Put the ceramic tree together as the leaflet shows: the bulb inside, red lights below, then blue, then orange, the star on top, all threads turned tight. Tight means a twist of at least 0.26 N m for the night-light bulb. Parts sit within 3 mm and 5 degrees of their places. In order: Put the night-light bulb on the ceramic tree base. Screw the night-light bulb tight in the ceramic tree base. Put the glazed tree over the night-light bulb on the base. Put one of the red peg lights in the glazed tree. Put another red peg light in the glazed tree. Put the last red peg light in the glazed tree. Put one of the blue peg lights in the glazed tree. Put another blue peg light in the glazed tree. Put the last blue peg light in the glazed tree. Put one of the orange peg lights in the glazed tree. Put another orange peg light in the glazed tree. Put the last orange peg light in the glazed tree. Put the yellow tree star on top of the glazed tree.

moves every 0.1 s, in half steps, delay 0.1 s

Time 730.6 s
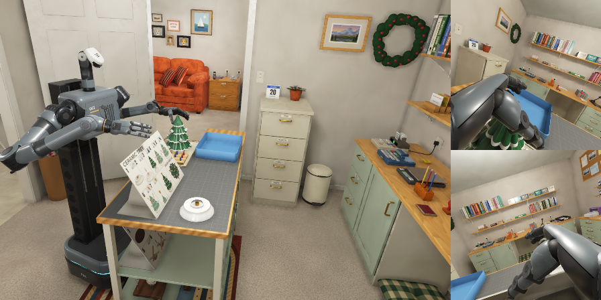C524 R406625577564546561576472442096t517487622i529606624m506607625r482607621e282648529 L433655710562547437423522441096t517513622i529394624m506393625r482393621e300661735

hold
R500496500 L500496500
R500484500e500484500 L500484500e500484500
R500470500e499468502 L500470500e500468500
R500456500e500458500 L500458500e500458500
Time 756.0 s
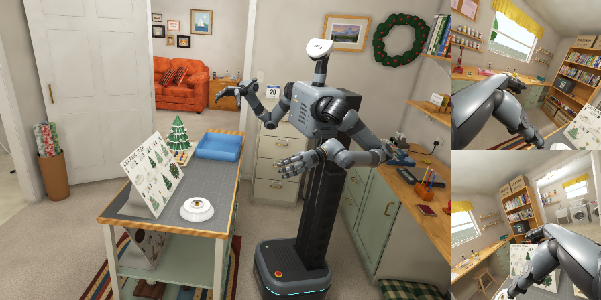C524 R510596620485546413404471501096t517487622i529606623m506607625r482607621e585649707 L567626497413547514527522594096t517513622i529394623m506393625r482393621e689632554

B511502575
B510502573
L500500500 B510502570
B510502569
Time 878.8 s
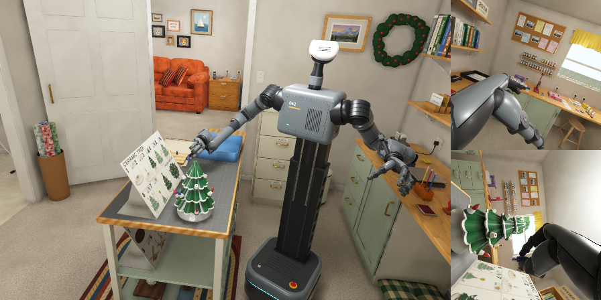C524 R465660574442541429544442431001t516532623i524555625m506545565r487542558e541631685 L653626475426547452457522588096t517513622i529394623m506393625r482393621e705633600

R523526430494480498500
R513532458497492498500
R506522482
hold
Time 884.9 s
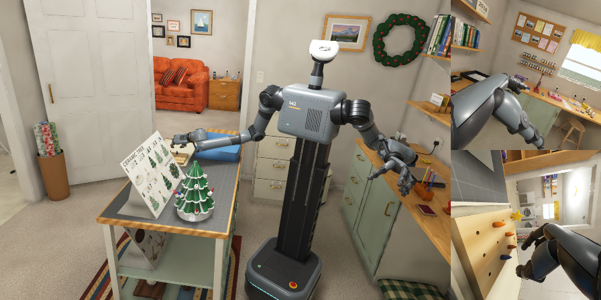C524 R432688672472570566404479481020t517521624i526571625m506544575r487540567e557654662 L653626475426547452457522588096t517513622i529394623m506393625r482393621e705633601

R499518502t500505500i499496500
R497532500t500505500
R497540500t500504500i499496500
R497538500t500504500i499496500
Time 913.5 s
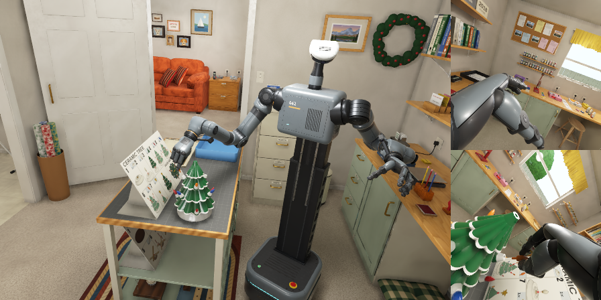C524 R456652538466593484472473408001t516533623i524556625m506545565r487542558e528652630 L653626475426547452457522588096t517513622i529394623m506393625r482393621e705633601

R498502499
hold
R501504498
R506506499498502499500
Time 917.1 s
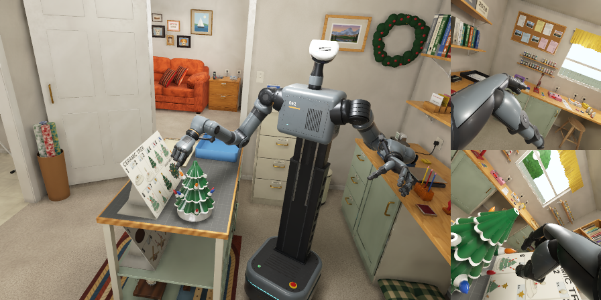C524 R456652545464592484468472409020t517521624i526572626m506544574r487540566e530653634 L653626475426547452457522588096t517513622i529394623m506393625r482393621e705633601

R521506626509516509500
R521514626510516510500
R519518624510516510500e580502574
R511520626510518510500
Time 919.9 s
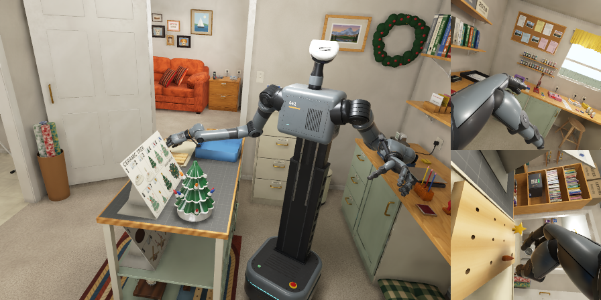C524 R421691674441569543427478435017t517523624i526569626m506544575r487540567e554650669 L653626475426547452457522588096t517513622i529394623m506393625r482393621e705633601

R500536500t499505500i499492499
R500528500t499504500i499492499
R500518500t500505500i499493500
R500508500t500505500i499495500
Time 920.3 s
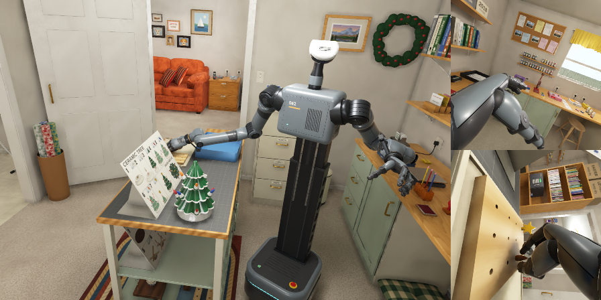C524 R421698674441569543427478435005t516529624i525559625m506544575r487540567e553652666 L653626475426547452457522588096t517513622i529394623m506393625r482393621e705633601

Rt500505500i499494500
Rt501503499i500496499
Rt501506498i499492497m500500498r500500498
Rt502507497m500500497r500500497
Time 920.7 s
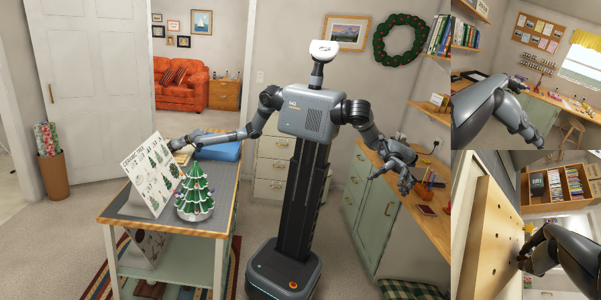C524 R421698674441568543427478435002t516532624i524556626m506544575r487540567e552652666 L653626475426547452457522588096t517513622i529394623m506393625r482393621e705633601

Rt501509498i499491497m500500497r500500497
Rt502509498m500500497r500500497
Rm500500497r500500497
hold
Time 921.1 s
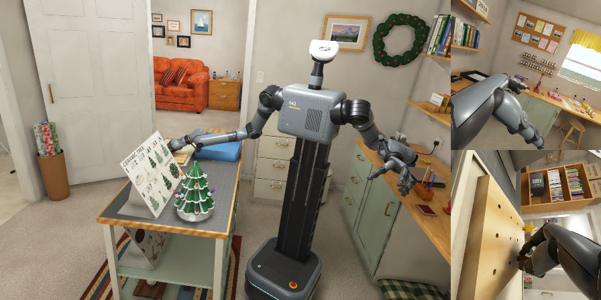C524 R421698674441569543427478435001t516532624i524555626m506544571r487540563e552652666 L653626475426547452457522588096t517513622i529394623m506393625r482393621e705633601

Rm500500497r500500497
R500496500
R500478500m500500497r500501498
R503456495500498500500
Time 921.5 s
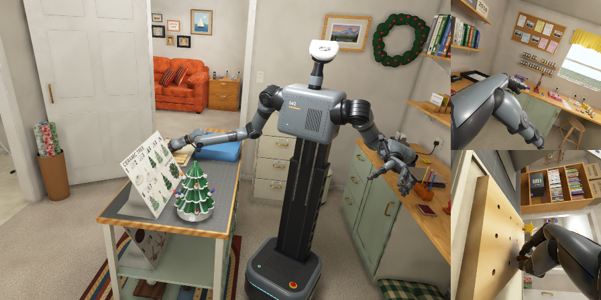C524 R421698674442569543427478435001t516532624i524555626m506544567r487540559e553652666 L653626475426547452457522588096t517513622i529394623m506393625r482393621e705633601

R518440471499490504500
R536436442500482507500
R554444418502472511500
R564452401501466516500
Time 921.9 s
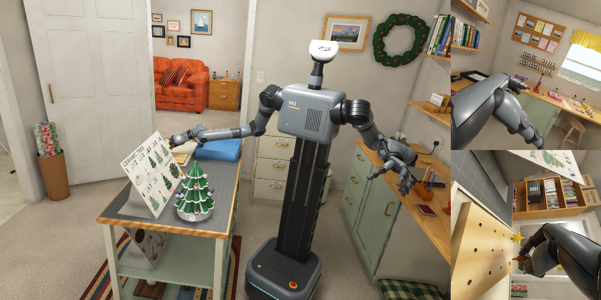C524 R426685666435566538434476429000t516532624i524555626m506544566r487541559e558650671 L653626475426547452457522588096t517513622i529394623m506393625r482393621e705633601

R567462393500462514500
R565464392500462514500
R567468393500462514500
R567468393500462514500
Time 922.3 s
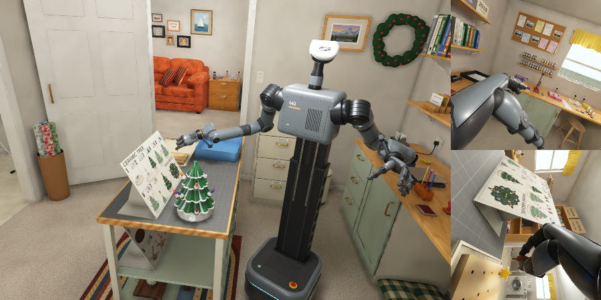C524 R440676642421558519458471414000t516532624i524555625m506544566r487541559e571645678 L653626475426547452457522588096t517513622i529394623m506393625r482393621e705633601

R567466393500462514500
R566466390501462516500
R565466392501462516500
R565466392500460514500
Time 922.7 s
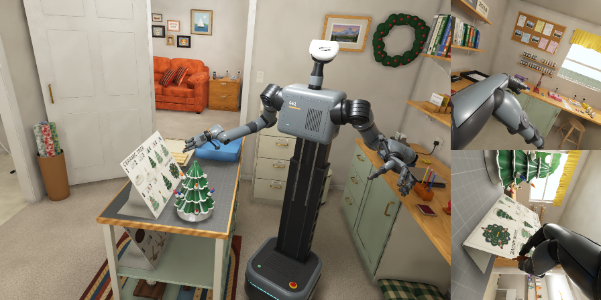C524 R454669619413548497486468406000t516532624i524555625m506544566r487541559e576639684 L653626475426547452457522588096t517513622i529394623m506393625r482393621e705633601

R565466392500460514500
R564466391500462514500
R564466391500462514500
R564466391500462514500
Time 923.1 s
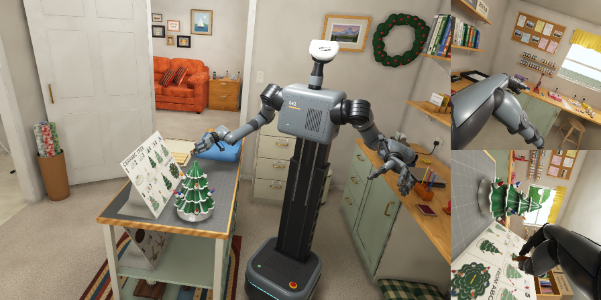C524 R468661595412539473515469406000t516532624i524555625m506544566r487541559e573634688 L653626475426547452457522588096t517513622i529394623m506393625r482393621e705633601

R564466391501460516500
R564464391500460517500
R564464391500460514500
R561466391500462514500
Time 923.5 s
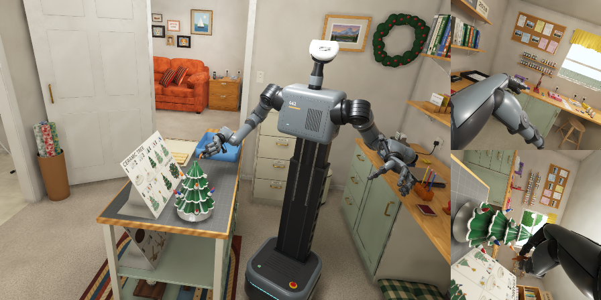C524 R482653571419529450543472414000t516532624i524555625m506544566r487541559e562633689 L653626475426547452457522588096t517513622i529394623m506393625r482393621e705633601

R556474395500464514500t503508498m500501499r500501499
R547484403501468513500
R522506427501476508500
R500524456
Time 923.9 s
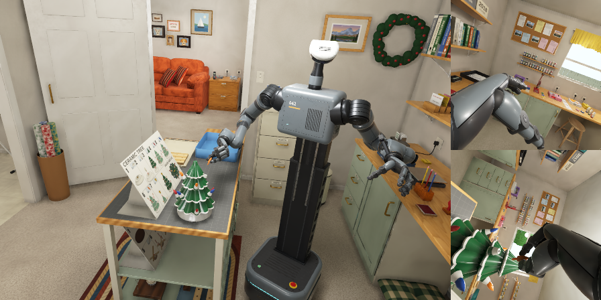C524 R494648550430522432564478427001t516532624i524555625m506545565r487542558e544634684 L653626475426547452457522588096t517513622i529394623m506393625r482393621e705633601

R492522480499494502500
R497508493
hold
hold
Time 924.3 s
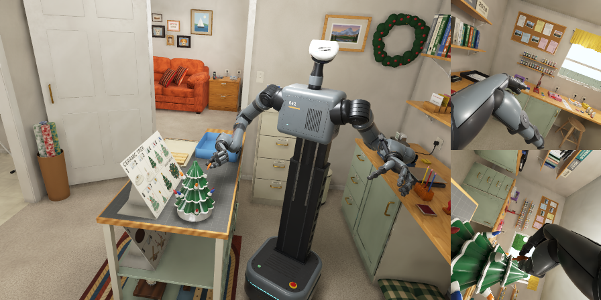C524 R493652546433521429567478429001t516532624i524555625m506545565r487542558e539636679 L653626475426547452457522588096t517513622i529394623m506393625r482393621e705633601

R500500500
R498504499501500498500
R497510498500498497500
R497510498498498496500
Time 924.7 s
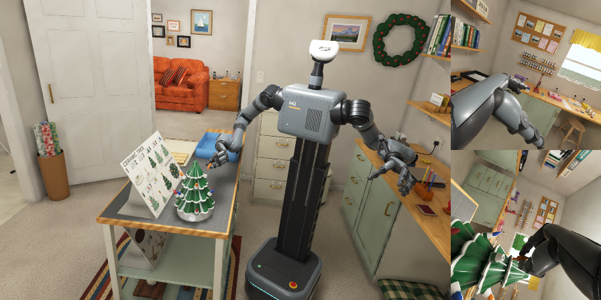C524 R493652545433522429567478430001t516532624i524555625m506545565r487542558e538636679 L653626475426547452457522588096t517513622i529394623m506393625r482393621e705633601

R497510498498498496500
R498510496498498496500e490496497
R498512496
R498510496
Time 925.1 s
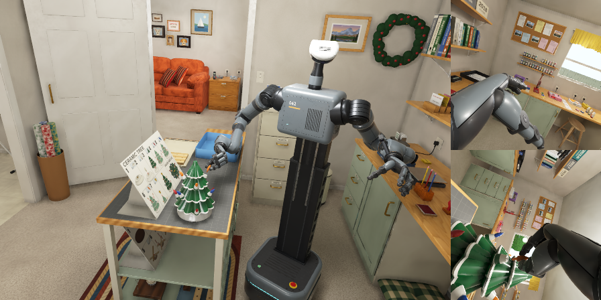C524 R492655545435522428568475431001t516532624i524555625m506545565r487542558e537636679 L653626475426547452457522588096t517513622i529394623m506393625r482393621e705633600

R496510495
R496510495
R495510497
R495510497
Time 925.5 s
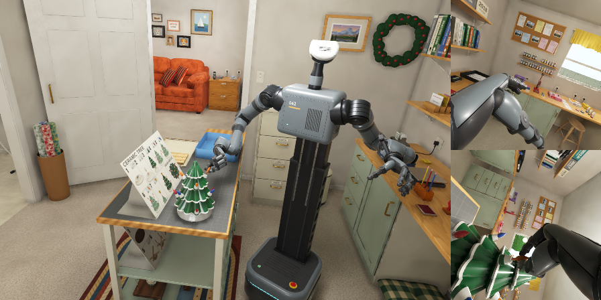C524 R491657544435522428568475431001t516532624i524555625m506545565r487542558e536636677 L653626475426547452457522588096t517513622i529394623m506393625r482393621e705633600

R495510497
R495510497
R496510495
Rt504508498
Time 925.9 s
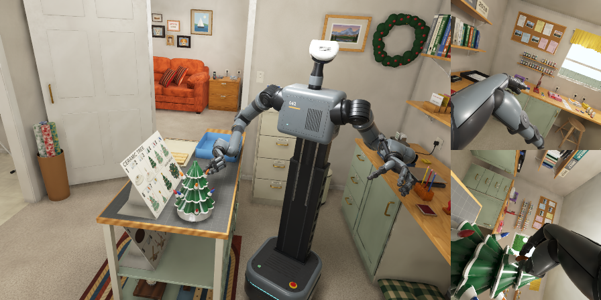C524 R490659543435522428568475431001t516532624i524555625m506545565r487542558e535637676 L653626475426547452457522588096t517513622i529394623m506393625r482393621e705633600

hold
R500502500
hold
Rt503508498i499492497
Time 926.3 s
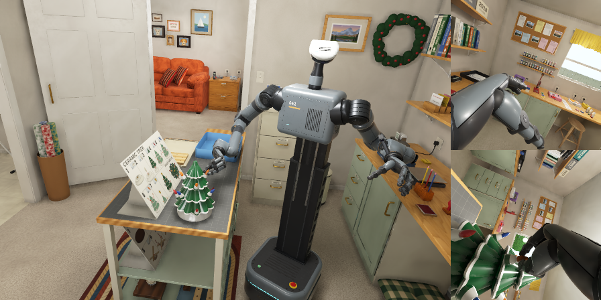C524 R490659543435522428568475431001t516532624i524555625m506545565r487542558e535638676 L653626475426547452457522588096t517513622i529394623m506393625r482393621e705633600

Rt502503500i500497499
R500500500t500499500i500501500
hold
Rt500499500i500502500
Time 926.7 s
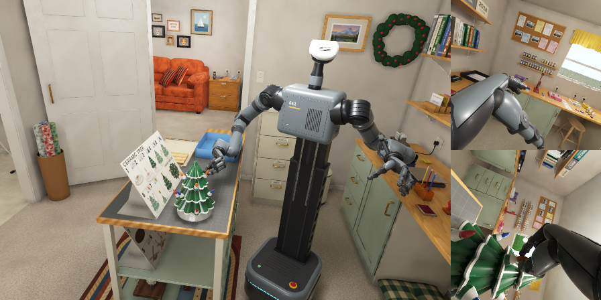C524 R490659543435523428568475431003t516530624i524556626m506545565r487542558e535637676 L653626475426547452457522588096t517513622i529394623m506393625r482393621e705633600

Rt500498500i500502500
Rt500496500i500504500
Rt501492500i501511500m500499504r500499504
R499498502t501490500i501514500m500500506r500499505
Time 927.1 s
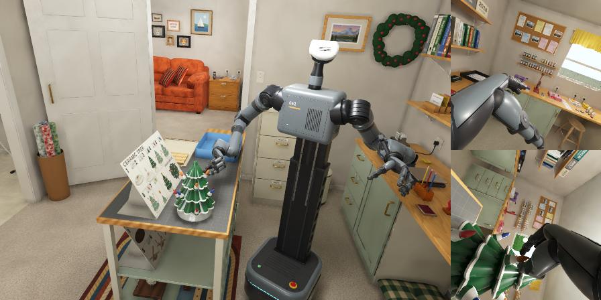C524 R490659543435523428568475431008t516527624i525559626m506545565r487542558e535637676 L653626475426547452457522588096t517513622i529394623m506393625r482393621e705633601

R506480509498500499500t501494500m500500506r500499505
R515454520498504496500t500499499i500505499m500500506r500499505
R511434533490518486500
R497424542484534471500t500501500
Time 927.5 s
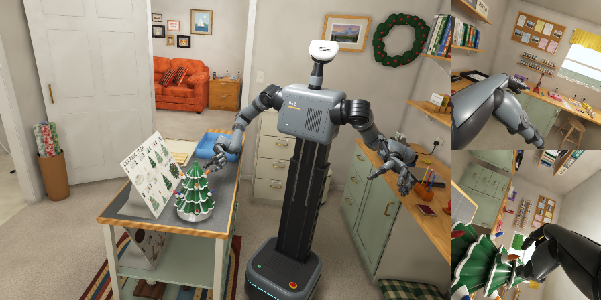C524 R492653546434523429566473430020t517521624i526571625m506544573r487540565e537636678 L653626475426547452457522588096t517513622i529394623m506393625r482393621e705633601

R483426547481544464500m500500501r500500501
R475432546478550462500
R466438547478552462500
R463442552479552460500e618554400
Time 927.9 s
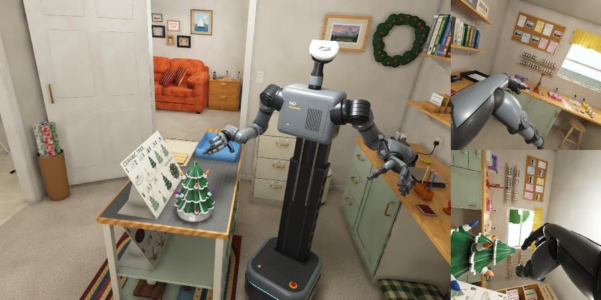C524 R487638556421534449530448420020t517521624i526571625m506544575r487540566e562647675 L653626475426547452457522588096t517513622i529394623m506393625r482393621e705633601

R453450565478550459500e565530431
R442460581478550459500e501506488
R430474598480546466500e469490529
R425486608481542472500e472484536
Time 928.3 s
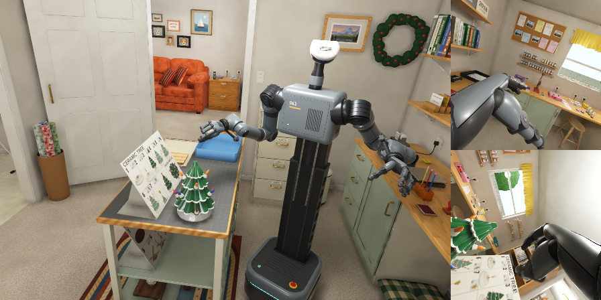C524 R477629572420552471484434427020t517521624i526571625m506544575r487540566e576654663 L653626475426547452457522588096t517513622i529394623m506393625r482393621e705633601

R422498612484536474500e484488526
R425504608487532476500e488490516
R425506608489530477500e482492514
R422508612488532479500e475492514
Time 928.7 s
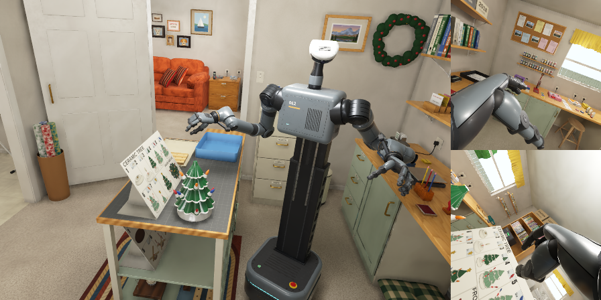C524 R461629597426565484454433442020t517521624i526571625m506544575r487540566e571650670 L653626475426547452457522588096t517513622i529394623m506393625r482393621e705633601

R420510615486532478500e468492514
R420510615487530476500
R422510612487530476500
R424510610486532478500
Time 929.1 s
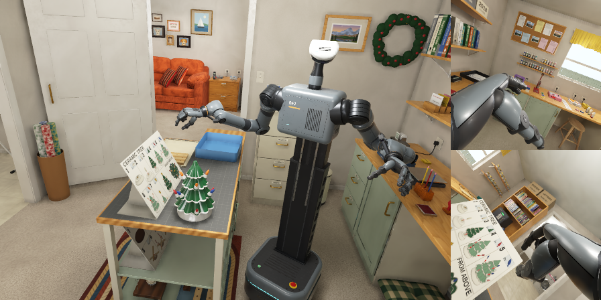C524 R445632621436576492432438461020t517521624i526571625m506544575r487540566e564648674 L653626475426547452457522588096t517513622i529394623m506393625r482393621e705633601

R424524606486536475500
R425540604485540470500
R431560593481546464500
R440576580478548462500
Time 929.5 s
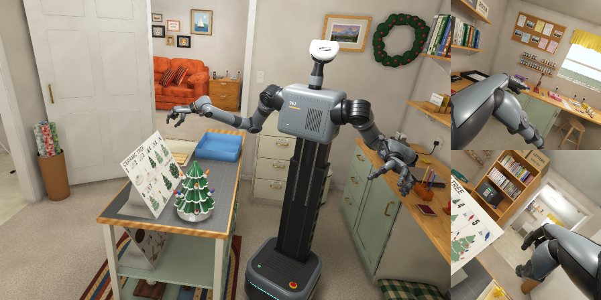C524 R430639644452587498413452488020t517521624i526571625m506544575r487540566e553646674 L653626475426547452457522588096t517513622i529394623m506393625r482393621e705633601

R451590565479550460500e436504462
R458596556480552459500e435498461
R456600547479552460500e428494456
R451604541481550462500
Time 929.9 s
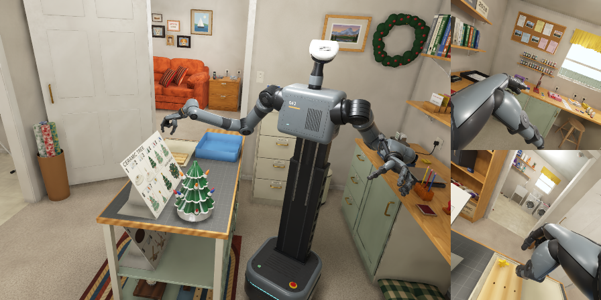C524 R420659658479598495406481528020t517521624i526571625m506544575r487540566e540647667 L653626475426547452457522588096t517513622i529394623m506393625r482393621e705633601

R445604522484542467500
R436596496487530476500
R441574480494518488500
R451548472
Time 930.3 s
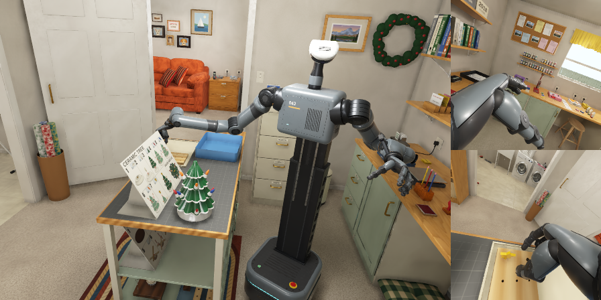C524 R409680661498599486415506553020t517521624i526571625m506544575r487540566e523643656 L653626475426547452457522588096t517513622i529394623m506393625r482393621e705633601

R469524478
R488508489
hold
hold
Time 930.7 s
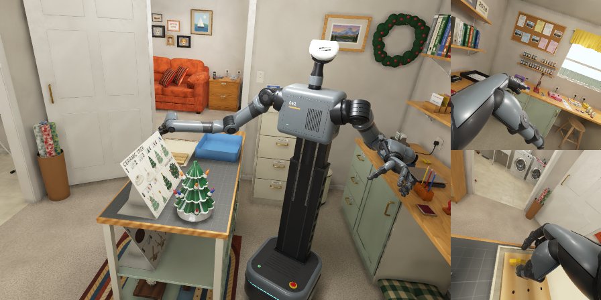C524 R404685657498599486416506554020t517521624i526571625m506544575r487540566e516639650 L653626475426547452457522588096t517513622i529394623m506393625r482393621e705633601

R497516500t500502500
R497532500t500505500i500496501
R497538500t500505500
R500532500t500505500i500495500
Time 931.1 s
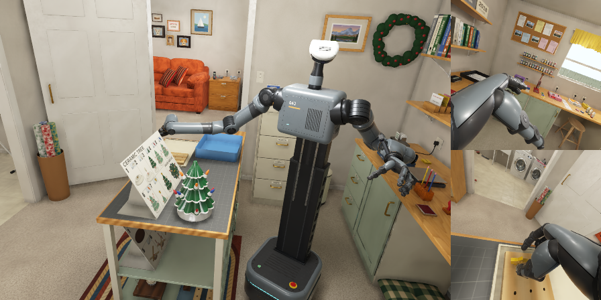C524 R403689657498599486416506554016t517525624i526570625m506544575r487540566e516639649 L653626475426547452457522588096t517513622i529394623m506393625r482393621e705633601

R500524500t500504500i499493500
R500516500500500500500t500504500i500493500
Rt500504500i500494500
R500502500t500505500i500493500
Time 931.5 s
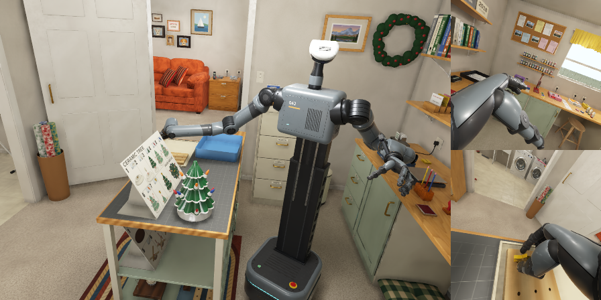C524 R403694657498599486416506554007t517530624i525562625m506544575r487540566e515639648 L653626475426547452457522588096t517513622i529394623m506393625r482393621e705633601

Rt500505500i500493500
Rt500505500i500493500
Rt500505500i500493499
Rt500502499i500495498
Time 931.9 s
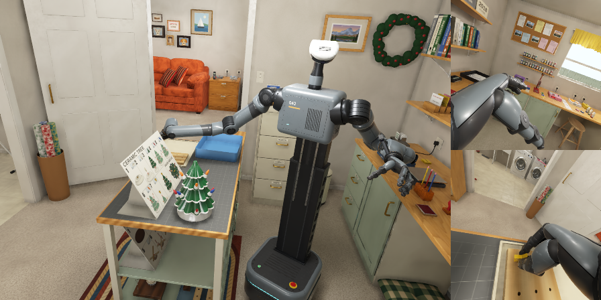C524 R403694657498599486416506554000t517534624i524555626m506544575r487540566e515639648 L653626475426547452457522588096t517513622i529394623m506393625r482393621e705633601

Rt501506498i500492497m500500498r500500499
Rt501508497m500500497r500500497
Rt501509497i499492497m500500497
Rt501508498m500500497r500500497
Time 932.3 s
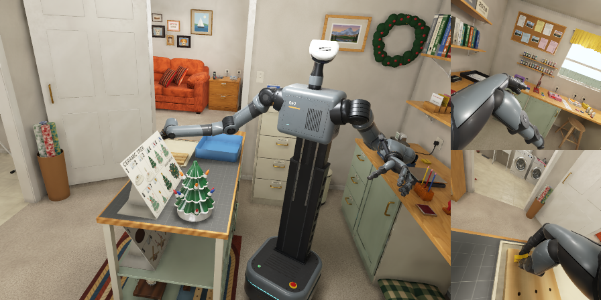C524 R403694657498599486416506554000t516535623i524554626m506544572r487540564e515639648 L653626475426547452457522588096t517513622i529394623m506393625r482393621e705633601

Rt502507498m500500497r500500497
hold
R500496500m500500497r500500497
R500478500
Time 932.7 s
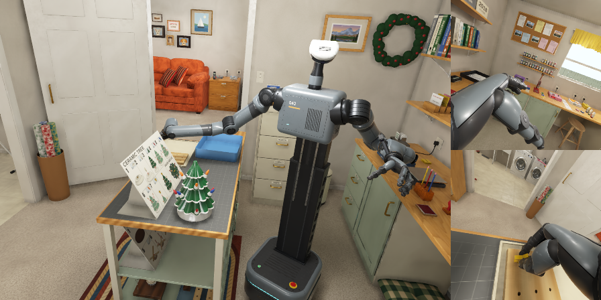C524 R403694657498599486416506554000t516535623i524554625m506544569r487540561e515639648 L653626475426547452457522588096t517513622i529394623m506393625r482393621e705633601

R504456498m500500497r500501498
R523436482500496500500
R545428461500490500500
R568430443501486498500
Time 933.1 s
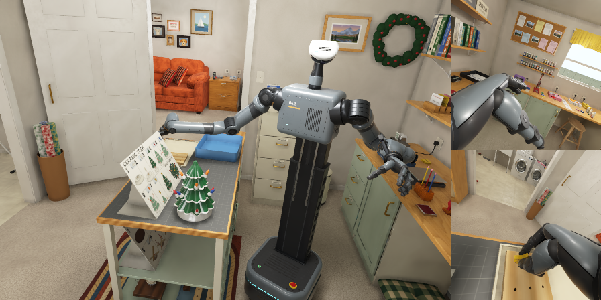C524 R406684655498599486415506552000t516535623i524554625m506544566r487541559e518641650 L653626475426547452457522588096t517513622i529394623m506393625r482393621e705633601

R583434432500484497500e558534519
R588440425500482497500e557530516
R590444422500480497500e550526509
R590446422500482497500e545524503
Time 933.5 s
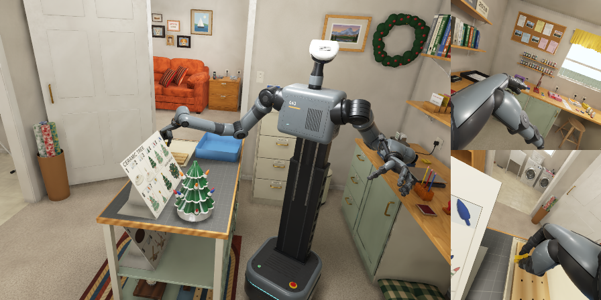C524 R424670640499599487409505542000t516535623i524554625m506544566r487541559e530648654 L653626475426547452457522588096t517513622i529394623m506393625r482393621e705633601

R589444421500482497500e537520500
R585444416498480496500e526514494
R580444412498478496500
R575444406500478497500
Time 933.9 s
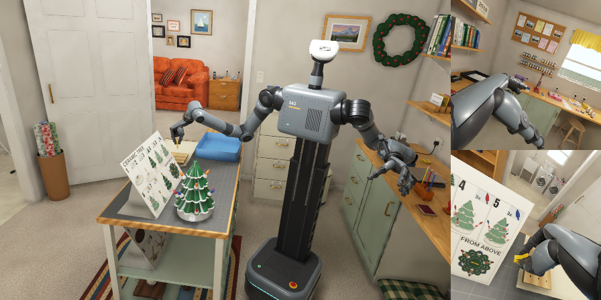C524 R443658623502599486404505529000t516535623i524554625m506544566r487541559e538653654 L653626475426547452457522588096t517513622i529394623m506393625r482393621e705633601

R571444401500478497500
R566446395500478497500
R561446394500478497500
R558446392498478499500e460494456
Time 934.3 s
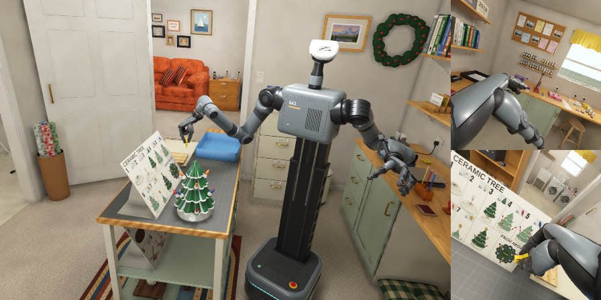C524 R458646602504599487401506513000t516535623i524554625m506544566r487541559e538654649 L653626475426547452457522588096t517513622i529394623m506393625r482393621e705633601

R553446388498478499500e453490449
R546446385500476497500e446480442
R538446382498476499500e421454473
R529450378498476499500e407434490
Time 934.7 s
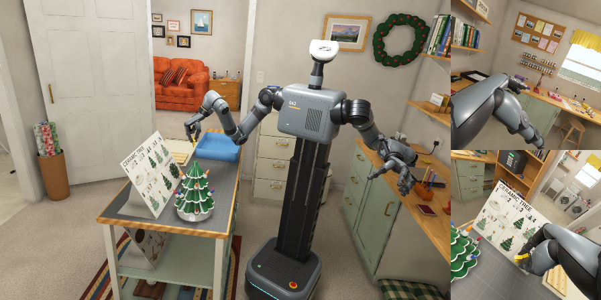C524 R469635578506599488400506497000t516535623i524554625m506544566r487541559e528652638 L653626475426547452457522588096t517513622i529394623m506393625r482393621e705633601

R522456380498478499500e405422481
R514454377498478499500e411412470
R513456376498476499500e418402463
R512464381497478498500e435404461
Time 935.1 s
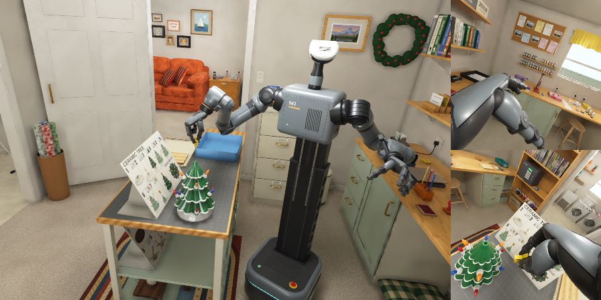C524 R473625553508599490402506480000t516535623i524554625m506544566r487541559e508635634 L653626475426547452457522588096t517513622i529394623m506393625r482393621e705633601

R511478392497480498500e452418461
R505506427496486499500e477458476
R501528464e498496496
R500526490497498500500
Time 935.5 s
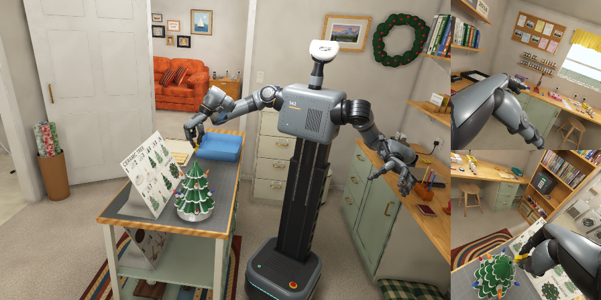C524 R475623534510599491405507468000t516535623i524554625m506544566r487541559e498619626 L653626475426547452457522588096t517513622i529394623m506393625r482393621e705633601

hold
hold
R501500498t503507498m500501499r500501499
hold
